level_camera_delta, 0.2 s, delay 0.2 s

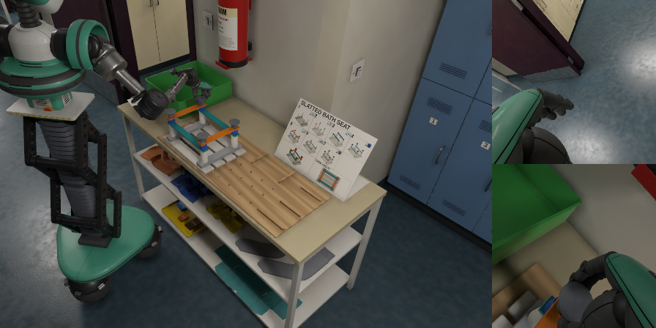R -209 1048 1720, -1 100 0, 55 0 83, 28, tips 15 25 124, 24 69 125, 6 67 124, -10 42 56, -22 42 51. L -1097 889 1807, 0 100 0, -14 0 -99, 96, tips 15 12 123, 21 -106 124, 4 -106 125, -13 -107 122, -28 -104 102. Base. Camera 1220, 1 65 76, 100 -2 0

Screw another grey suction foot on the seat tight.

R503500501500606500485t501517496i499492499m500495498r500500500l501499500 L501500500 B500500500
